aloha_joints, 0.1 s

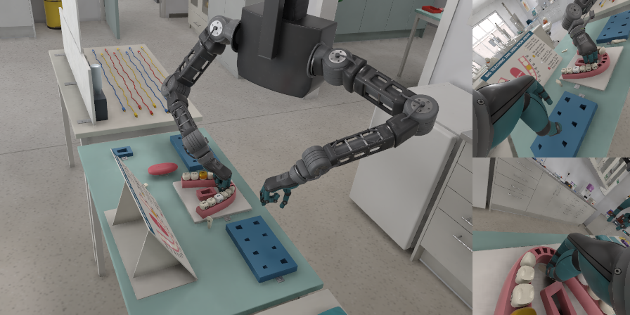R joints 20 31 -60 102 66 -60 -57, 321 1 37, -1 7 -100, -23 97 8, 0, tips 15 43 124, 17 54 126, 7 44 68, -10 41 61. L joints 58 81 -85 120 90 -35 -30, 415 271 174, 1 0 -100, -50 86 0, 28, tips 15 -17 124, 15 -77 125, 6 -43 74, -10 -40 66. Torso joints 468. Base. Camera 1443 750 1082, -71 -44 -55, -58 81 9
[1.014, 1.413, -1.487, 2.087, 1.572, -0.612, -0.522, 0.29, 0.015, -0.017, 0.124, 0.015, -0.077, 0.125, 0.006, -0.043, 0.074, -0.010, -0.040, 0.066, 0.349, 0.543, -1.040, 1.787, 1.158, -1.040, -0.996, 0.00, 0.015, 0.043, 0.124, 0.017, 0.054, 0.126, 0.007, 0.044, 0.068, -0.010, 0.041, 0.061, 0.468, 0.000, 0.000, 0.000]

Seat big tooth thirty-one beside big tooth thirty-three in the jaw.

[1.014, 1.413, -1.487, 2.087, 1.571, -0.613, -0.521, 0.29, 0.015, -0.017, 0.124, 0.015, -0.077, 0.125, 0.006, -0.043, 0.074, -0.010, -0.040, 0.067, 0.348, 0.544, -1.041, 1.790, 1.156, -1.040, -0.994, 0.00, 0.016, 0.049, 0.122, 0.018, 0.048, 0.124, 0.007, 0.044, 0.068, -0.010, 0.041, 0.061, 0.468, 0.000, 0.000, 0.000]
